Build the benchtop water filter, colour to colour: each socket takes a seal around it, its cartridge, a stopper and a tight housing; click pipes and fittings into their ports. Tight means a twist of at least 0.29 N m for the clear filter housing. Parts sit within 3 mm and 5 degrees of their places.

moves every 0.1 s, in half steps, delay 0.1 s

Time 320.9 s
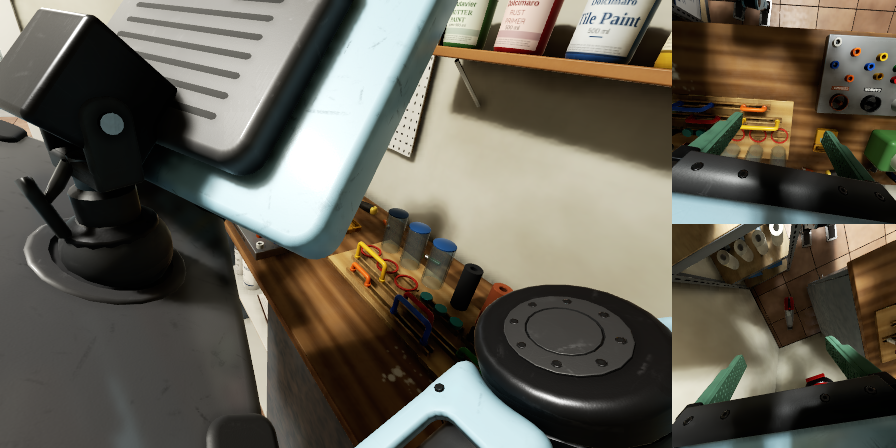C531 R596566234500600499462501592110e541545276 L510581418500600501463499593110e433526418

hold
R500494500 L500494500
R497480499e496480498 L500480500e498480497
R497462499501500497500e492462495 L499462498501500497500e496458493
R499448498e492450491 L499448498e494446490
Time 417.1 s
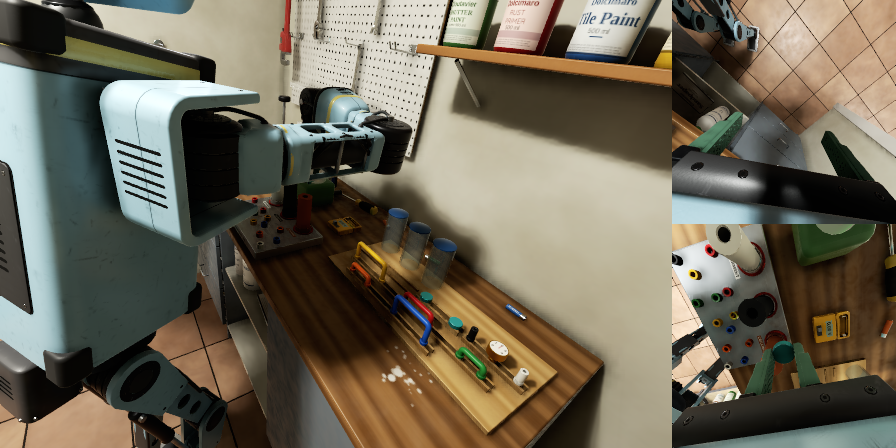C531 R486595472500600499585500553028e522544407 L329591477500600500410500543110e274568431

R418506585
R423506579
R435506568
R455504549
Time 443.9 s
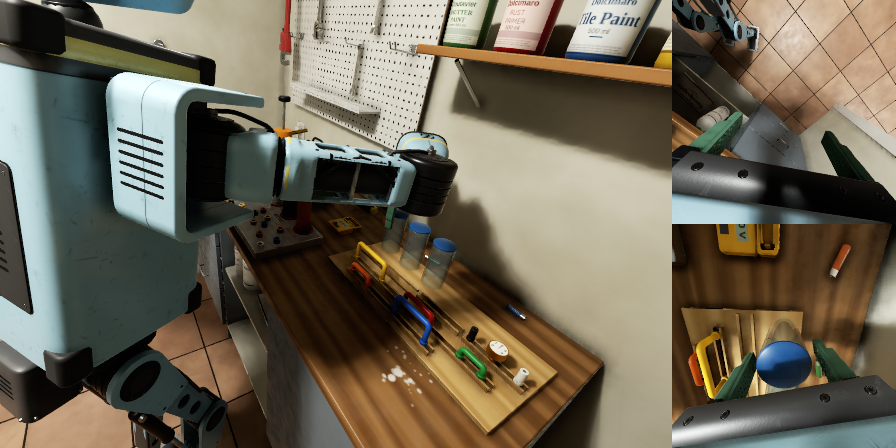C531 R558616446501600500568500573077e542551371 L329591476500600500410500543110e274568431

R500506500500500500467
hold
hold
hold
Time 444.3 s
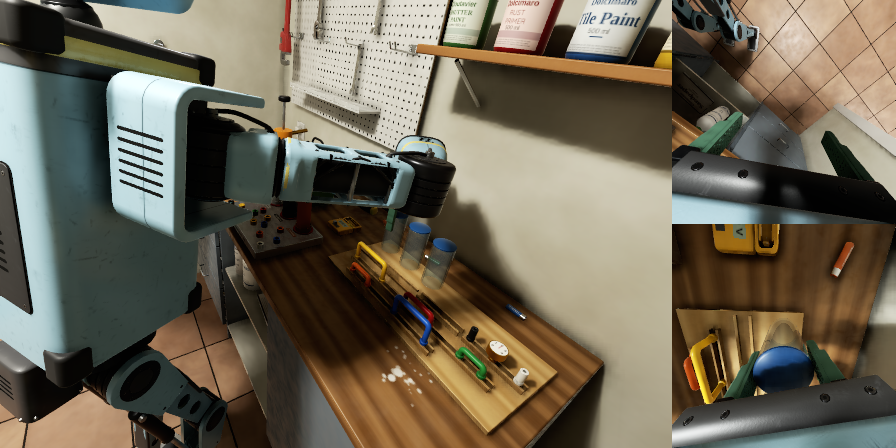C531 R558616446501600500568500573058e542552371 L329591476500600500410500543110e274568431

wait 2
R500498500
R500484500
R498466500
R491458504500494500500
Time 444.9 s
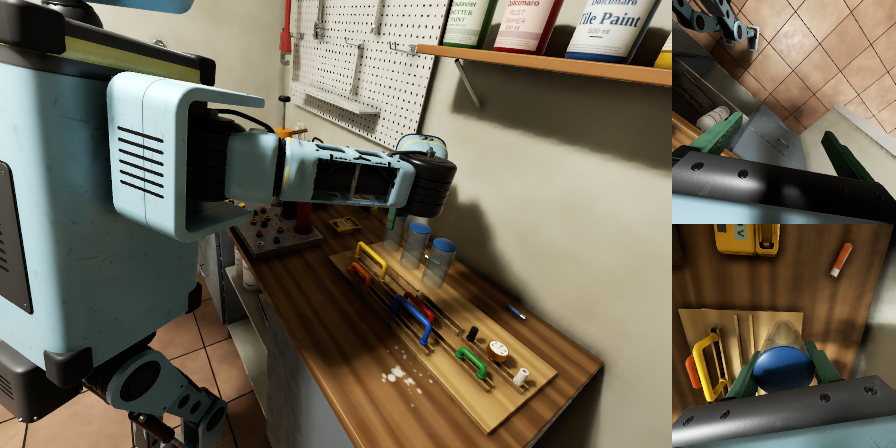C531 R558613446501600500568500573058e543550370 L329591476500600500410500543110e274568431

R478458510500484500500
R454460522500468500500
R433460536500452500500e494480526
R412460545498438500500
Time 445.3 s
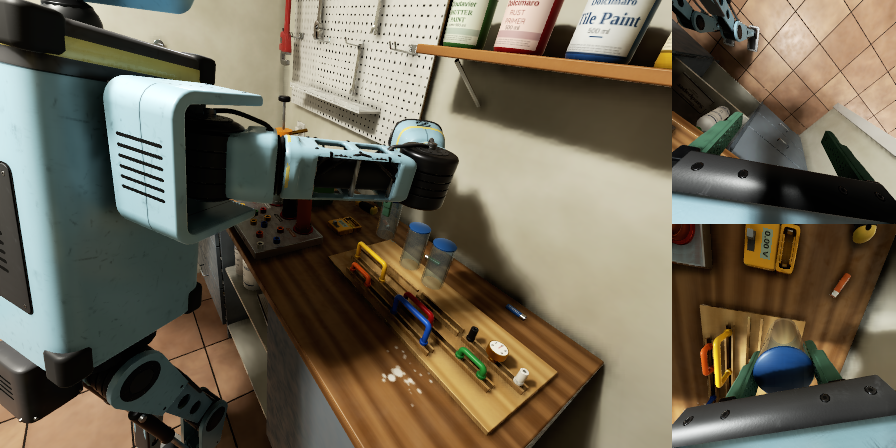C531 R546603452501600500544500590058e542547373 L329591476500600500410500543110e274568431

R400456552500430500500
R396454553500428500500
R396454553500426500500
R398454553500426500500
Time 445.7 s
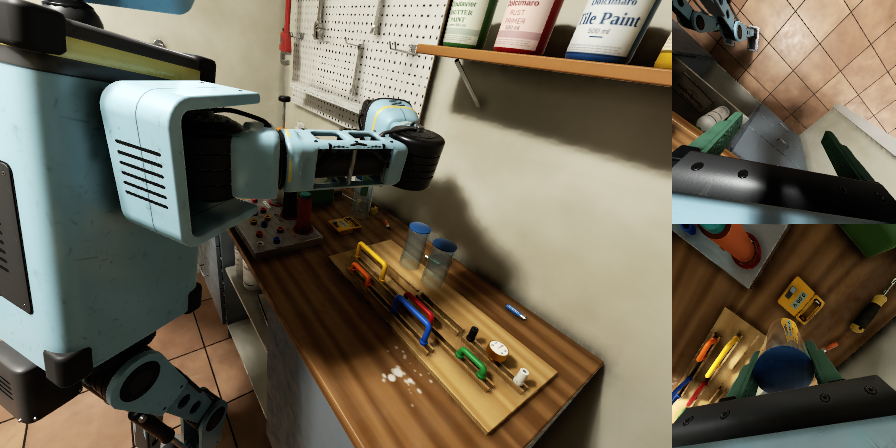C531 R526594462501600500496500600058e537543386 L329591476500600500410500543110e274568431

R398454553498428500500
R396454553498428500500
R398454553500428500500
R396454552500426500500
